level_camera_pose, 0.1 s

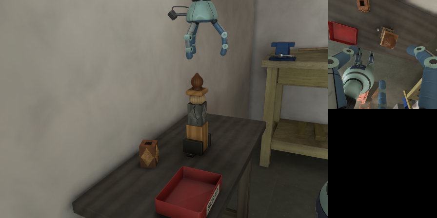R 115 111 857, 1 100 0, 67 -1 74, 112, tips 0 -64 147, 56 32 147, -56 32 147. Camera 469, -2 33 94, 100 5 0
R529528464501600500567499574112t500500500i500500500m500500500

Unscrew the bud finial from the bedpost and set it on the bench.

R528530465501600500575499566087t500515500i489494500m511494500
